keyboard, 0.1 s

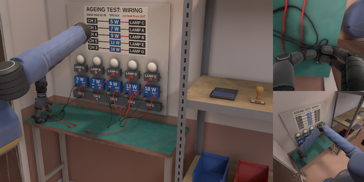R -636 815 1804, -8 100 3, -42 0 -91, 10, tips 0 -17 158, 15 16 158, -15 15 160. Base. Camera 817, 0 32 95, 100 0 0

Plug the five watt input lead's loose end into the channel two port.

> x6 middle 0 -2 0
